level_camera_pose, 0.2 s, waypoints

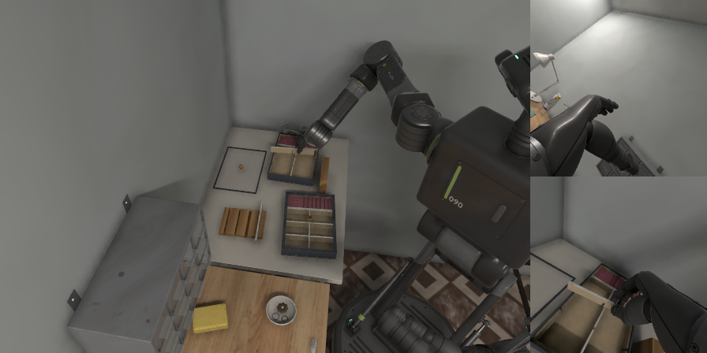R 124 989 1101, -21 97 12, 13 -9 99, 0, tips 15 41 125, 24 55 125, 6 55 125, -10 43 56, -22 42 51. L 190 595 241, -85 -15 50, 42 36 83, 96, tips 15 12 123, 21 -106 124, 4 -106 125, -13 -107 122, -28 -104 102. Camera 1075, 0 72 70, 100 0 0
R531747525479597512513491599000t500500500i500500500m500500500r500500500l500500500 L547649310415485550542536583096t500500500i500500500m500500500r500500500l500500500

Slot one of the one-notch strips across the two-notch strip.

R534750529481597512521492597000t501513495i498494498m500493496l501500500
